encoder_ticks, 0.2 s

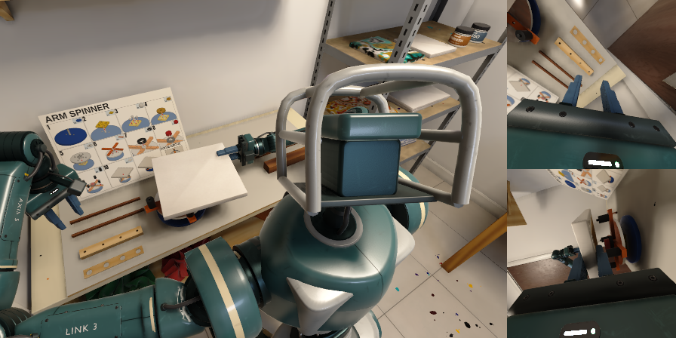R joints 92 35 -122 87 41 43 -47, 522 -3 137, 13 99 -1, 0 -1 -100, 19. L joints 105 78 -79 99 -83 115 -124, 389 441 237, 0 1 -100, -55 84 1, 36. Torso joints 338. Base. Camera -115 267 771, 59 -38 -71, -50 -87 5
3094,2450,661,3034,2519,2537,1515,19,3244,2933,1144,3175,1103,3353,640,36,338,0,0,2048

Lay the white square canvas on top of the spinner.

3070,2324,664,2878,2490,2615,1583,9,3241,2936,1139,3178,1102,3345,639,36,343,0,0,2048
